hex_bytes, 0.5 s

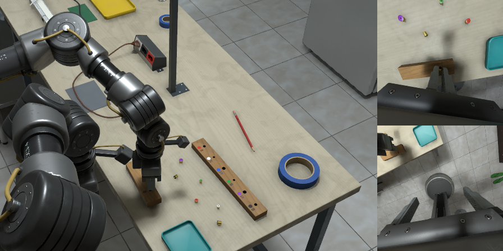R -171 864 633, 0 100 0, 35 0 -94, 110. L -59 1129 898, 0 100 0, 10 0 -100, 9. Camera 1178, 2 71 70, 100 -4 0

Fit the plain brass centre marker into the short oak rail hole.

800800800800800800000801806862800800800EDC
